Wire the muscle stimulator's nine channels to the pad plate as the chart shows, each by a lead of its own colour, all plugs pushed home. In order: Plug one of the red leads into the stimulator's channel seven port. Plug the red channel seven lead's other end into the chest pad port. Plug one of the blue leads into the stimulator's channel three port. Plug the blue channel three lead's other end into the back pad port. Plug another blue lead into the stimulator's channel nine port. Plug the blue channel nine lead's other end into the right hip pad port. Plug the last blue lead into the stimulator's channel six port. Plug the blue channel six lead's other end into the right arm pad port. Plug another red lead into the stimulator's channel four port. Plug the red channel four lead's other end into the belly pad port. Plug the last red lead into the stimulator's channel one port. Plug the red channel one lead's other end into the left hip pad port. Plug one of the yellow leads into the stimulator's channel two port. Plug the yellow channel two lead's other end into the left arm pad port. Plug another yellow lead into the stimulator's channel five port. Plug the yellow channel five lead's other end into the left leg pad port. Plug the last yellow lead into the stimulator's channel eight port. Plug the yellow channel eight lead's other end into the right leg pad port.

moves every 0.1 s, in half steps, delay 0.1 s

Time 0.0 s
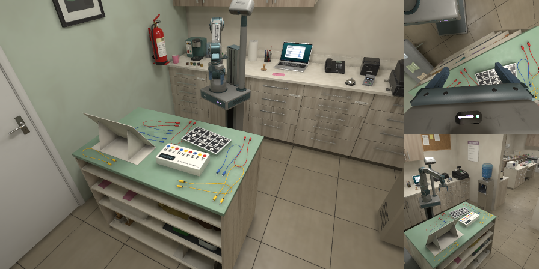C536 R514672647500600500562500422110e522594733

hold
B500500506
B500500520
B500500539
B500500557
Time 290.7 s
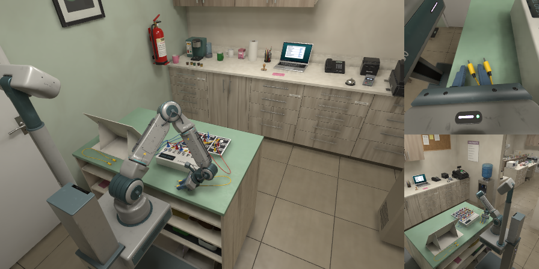C536 R453748473426564521528500596023e453637487

hold
hold
hold
hold
R506462500
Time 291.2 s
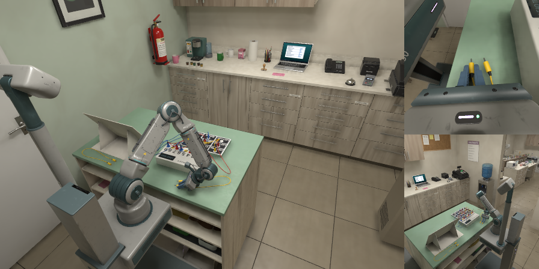C536 R453748473426564521528500596011e453637487

R513424499500496500500
R523396500502484499500
R529394500502470499500e452440470
R541386501503456497500e450446469
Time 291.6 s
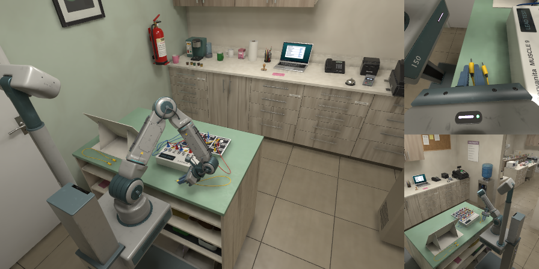C536 R456733473426565517521499598011e445625481

R548378499504450493500e451448466
R552372498506446487500
R552372500507446481500
R544376500510446478500
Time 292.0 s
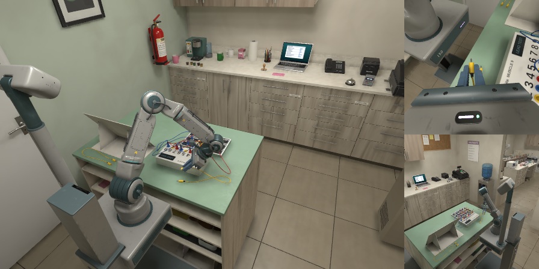C536 R466709473429570494487496599011e435613472

R536378498511448474500
R526386495512452470500
R520394495511452468500
R514406494511452468500
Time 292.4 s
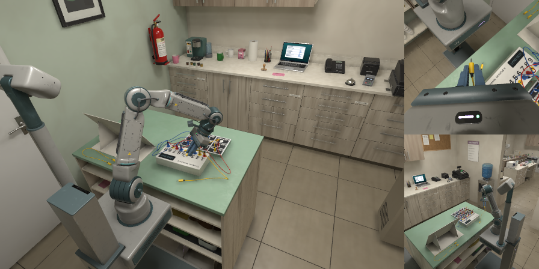C536 R472685472449583478453494588011e423602456

R510412494509452469500
R504414493509452469500
R502414492507450469500
R498414491504450470500
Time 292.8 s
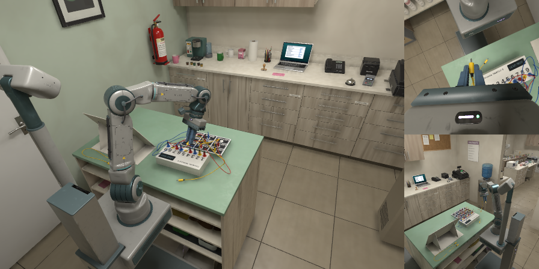C536 R474667471477593471426503568011e415595436

R498414493500450471500
R496414493496450470500
R496416493494450471500
R498418491489452472500e508502434
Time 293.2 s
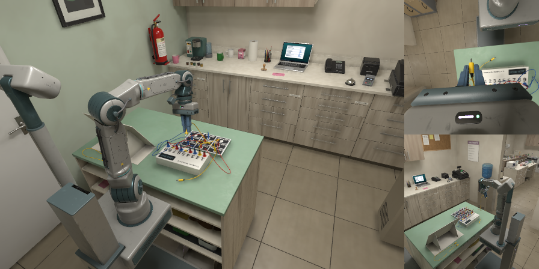C536 R473650470508594468410521538011e414594417

R502420492485452473500
R507422491481452472500
R510422488477454473500
R514422485472456475500
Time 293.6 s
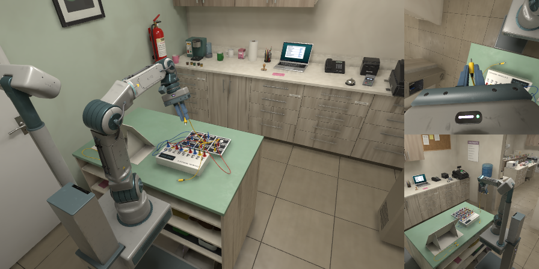C536 R474633468537586466409540504011e415595408

R521422485467458478500
R528418481462462481500
R536412477459466484500
R547408472455472489500
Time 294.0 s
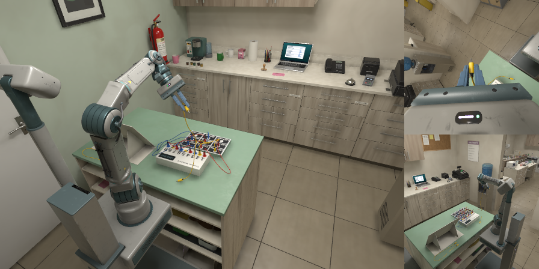C536 R478617464558571461419549468011e415595406

R557410468452478495500
R564416466454486502500
R568422465457494511500
R572430464463502521500
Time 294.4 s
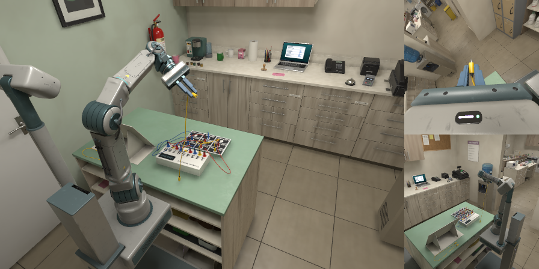C536 R489599458565557449425535443011e414594414

R574434465467508528500
R574436467473506528500
R572438466481500524500
R563446468489494518500
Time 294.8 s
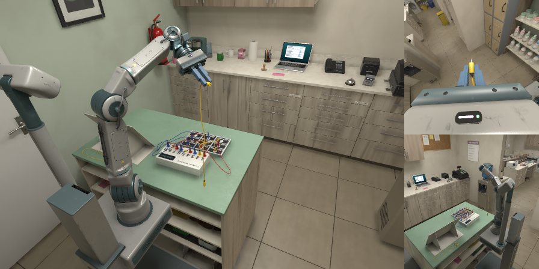C536 R503586451552556436419508442011e416596439

R554456471493490510500
R532474484
R512490495
R502498501500498500500
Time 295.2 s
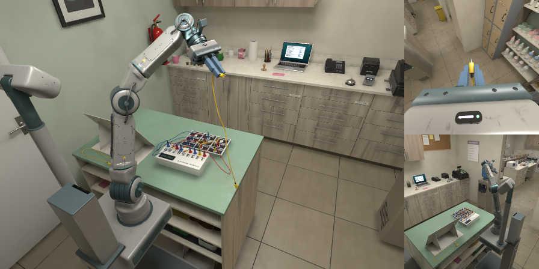C536 R512579446551557436422500438011e422598446

hold
hold
hold
hold
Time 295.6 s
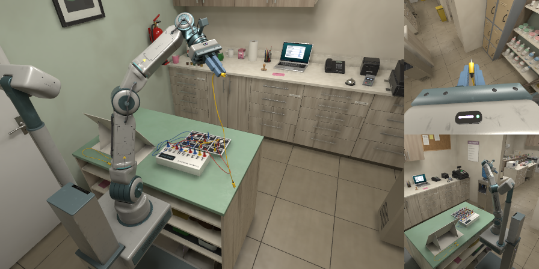C536 R512579446551557436422500437011e422598446

hold
hold
hold
hold
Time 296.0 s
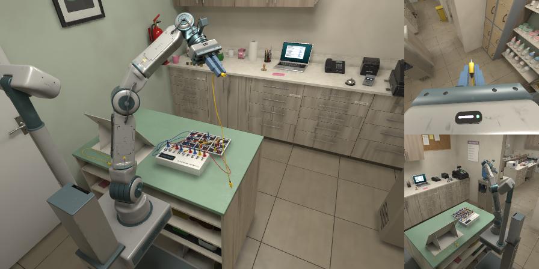C536 R512579446551557436422500437011e422598446

hold
hold
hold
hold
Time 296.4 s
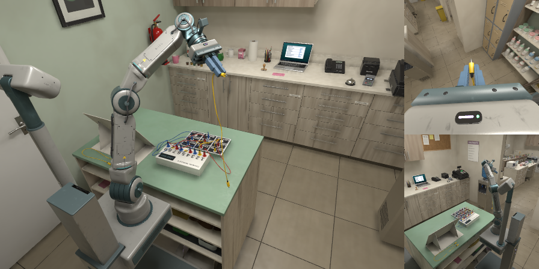C536 R512579446551557436422500437011e422598446

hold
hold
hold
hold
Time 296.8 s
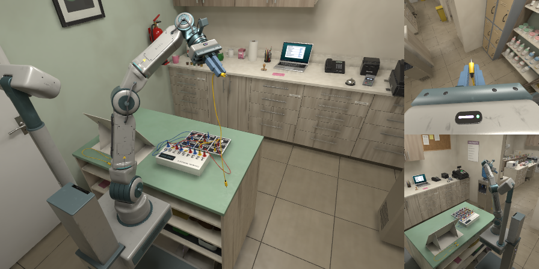C536 R512579446551557436422500437011e422598446

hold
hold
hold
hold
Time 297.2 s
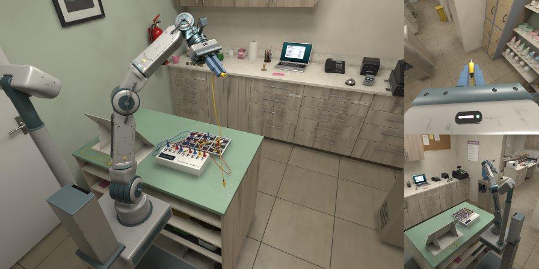C536 R512579446551557436422500437011e422598446

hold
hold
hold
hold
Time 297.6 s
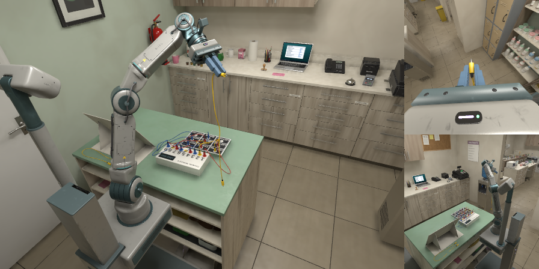C536 R512579446551557436422500437011e422598446

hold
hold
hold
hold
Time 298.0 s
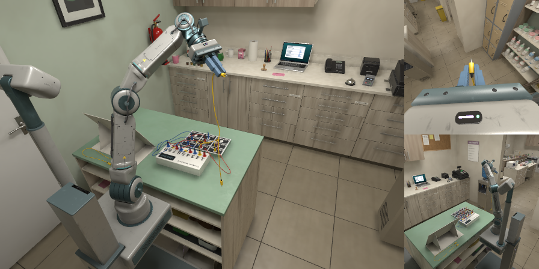C536 R512579446551557436422500437011e422598446

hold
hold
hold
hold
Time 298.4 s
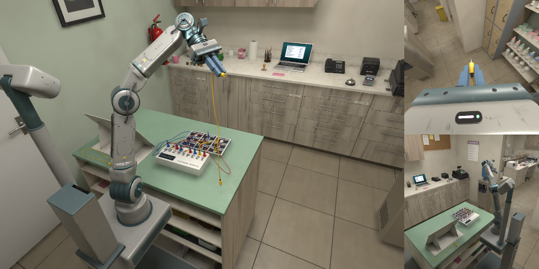C536 R512579446551557436422500437011e422598446

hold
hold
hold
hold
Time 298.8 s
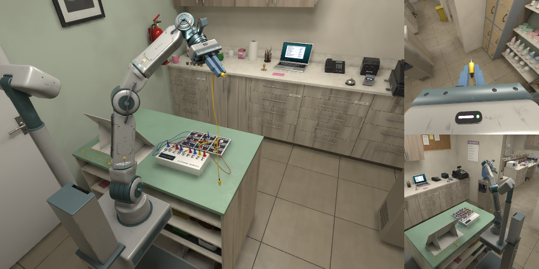C536 R512579446551557436422500437011e422598446

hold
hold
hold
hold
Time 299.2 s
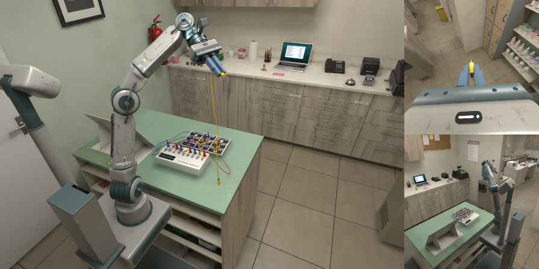C536 R512579446551557436422500437011e422598446

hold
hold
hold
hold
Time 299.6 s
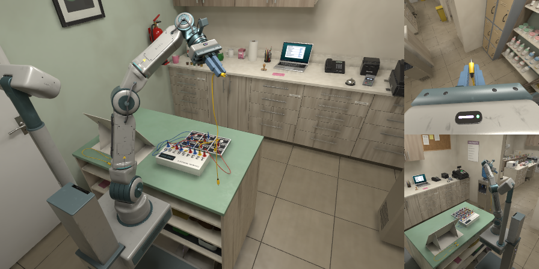C536 R512579446551557436422500437011e422598446

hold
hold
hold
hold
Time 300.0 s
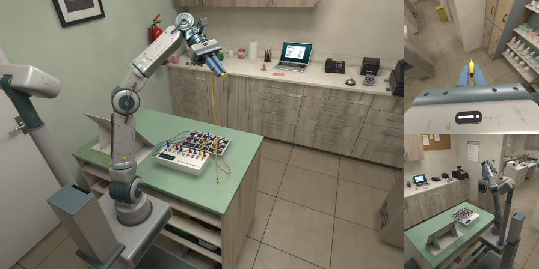C536 R512579446551557436422500437011e422598446

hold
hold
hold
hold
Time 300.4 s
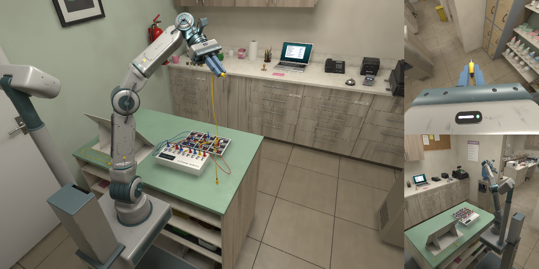C536 R512579446551557436422500437011e422598446

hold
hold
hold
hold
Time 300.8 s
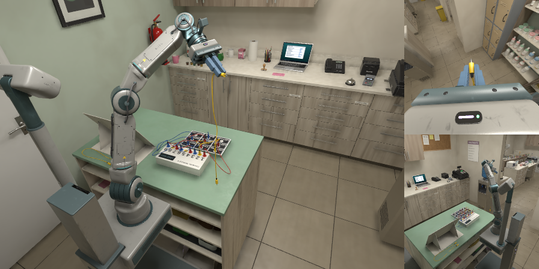C536 R512579446551557436422500437011e422598446

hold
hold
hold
R498528499
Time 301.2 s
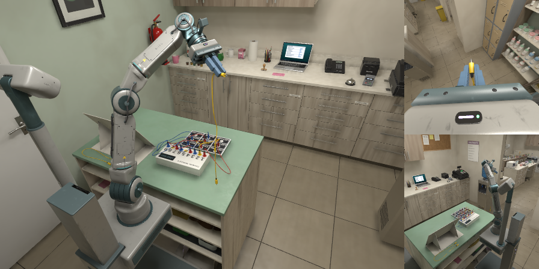C536 R512579446551557436422500437011e422598446

R500562500
R498600501
R496620507504498499500
R483626531512500503500
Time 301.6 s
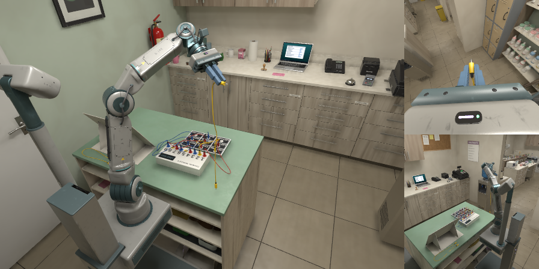C536 R512593446552557436422500437011e416595435

R466618555521504508500
R453610580527506514500
R446606589531508517500
R446602589531510517500
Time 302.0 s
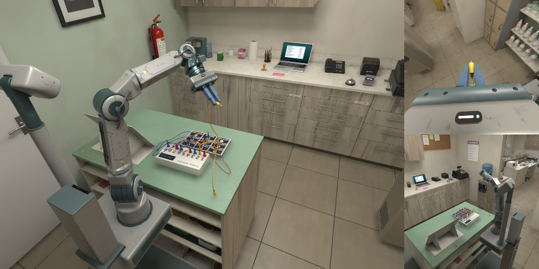C536 R505616458547568444421505439011e414594433

R447600587532512517500
R450596582534520520500
R453588572537530523500e499510548
R456584569537538525500e501512550
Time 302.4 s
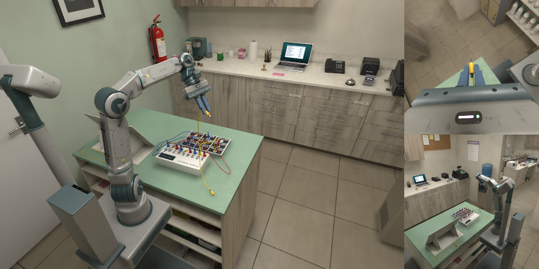C536 R495636475532584456413507450011e414596440

R455584572537540523500e503510542
R455586572538540521500
R455586572539540517500
R455586572540540513500
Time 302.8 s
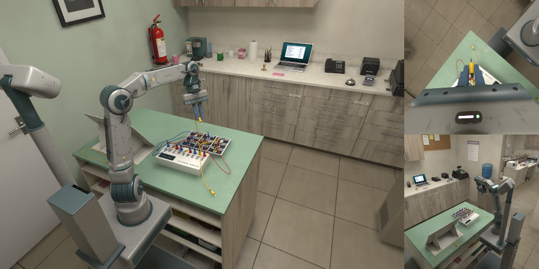C536 R486653489509596474403503478011e415597446

R454586574541540509500
R451586578542540506500
R451586578543540502500
R451586580545538496500
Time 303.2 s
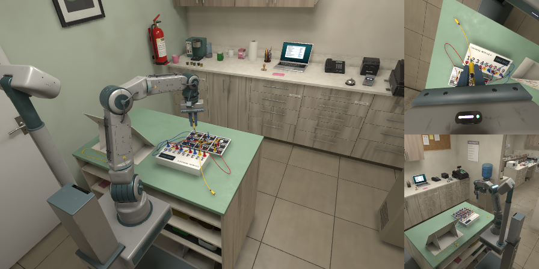C536 R477671505500600500400500506011e414597444

R453584580543538493500
R453584580543538489500
R456584577543538487500
R460586568542536485500
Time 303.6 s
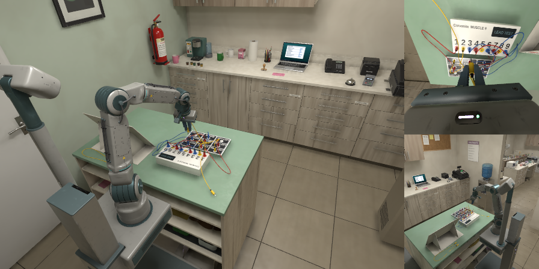C536 R468688521509596527406500533011e411596442

R466590555540536482500
R475602543537536479500
R483608531534534476500
R491594516526528480500
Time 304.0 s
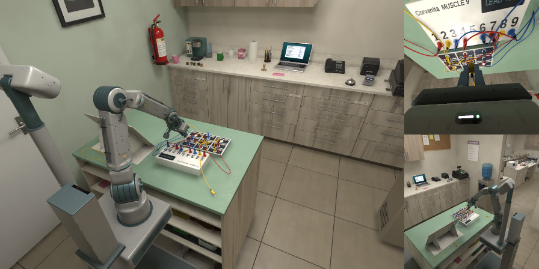C536 R462707531530584546417500556011e408599453

R496572507518518486500e518526563
R499558504510508493500e526522549
R499552502e527522543
R498534501
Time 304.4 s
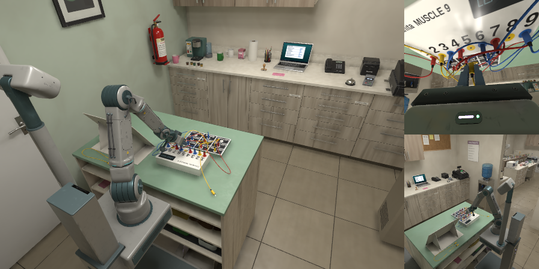C536 R461722533543575550424500565011e411604465

R498514499
hold
hold
hold
